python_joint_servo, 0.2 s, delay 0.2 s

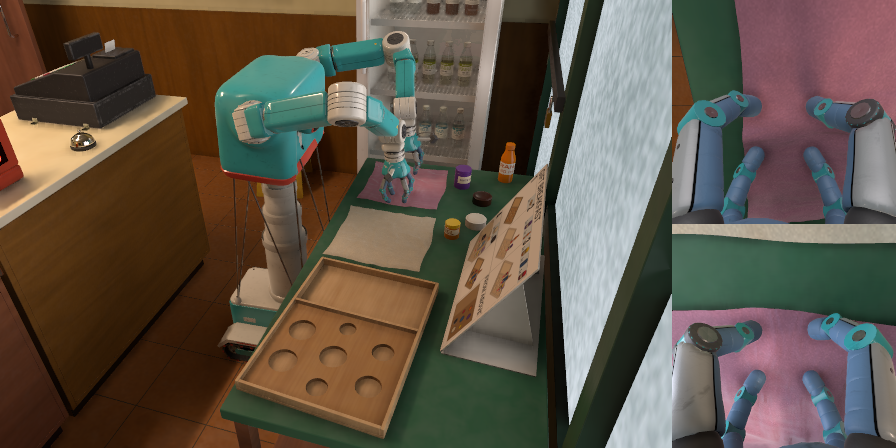R joints 110 42 -112 108 95 -54 -48, 445 -125 16, 12 -1 -99, -65 75 -8, 52, tips 0 -32 123, 34 0 123, 0 33 123, -32 0 123. L joints 102 35 -98 99 -87 65 36, 453 64 16, 11 0 -99, 67 -74 7, 53, tips 0 32 123, 33 0 123, 0 -34 124, -34 0 123. Torso joints 347. Base. Camera 629 -1520 841, -22 80 -55, 97 25 -3
right.servo_j([1.918, 0.741, -1.951, 1.887, 1.664, -0.949, -0.846])
right.gripper.move(0.052)
right.move_thumb(0.000, -0.032, 0.123)
right.move_index(0.034, 0.000, 0.123)
right.move_middle(0.000, 0.033, 0.123)
right.move_ring(-0.032, 0.000, 0.123)
left.servo_j([1.776, 0.603, -1.717, 1.728, -1.527, 1.142, 0.633])
left.gripper.move(0.053)
left.move_thumb(0.000, 0.032, 0.123)
left.move_index(0.033, 0.000, 0.123)
left.move_middle(0.000, -0.034, 0.124)
left.move_ring(-0.034, 0.000, 0.123)
torso.move(0.347)
base.move(0.000, 0.000, 0.000)

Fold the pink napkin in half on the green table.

right.servo_j([1.863, 0.731, -1.906, 1.764, 1.814, -1.016, -1.023])
right.move_thumb(0.000, -0.033, 0.123)
right.move_index(0.033, 0.000, 0.123)
right.move_ring(-0.033, 0.000, 0.123)
left.servo_j([1.742, 0.574, -1.688, 1.597, -1.409, 1.198, 0.487])
left.gripper.move(0.050)
left.move_index(0.032, 0.000, 0.123)
left.move_middle(0.000, -0.032, 0.124)
left.move_ring(-0.032, 0.000, 0.123)
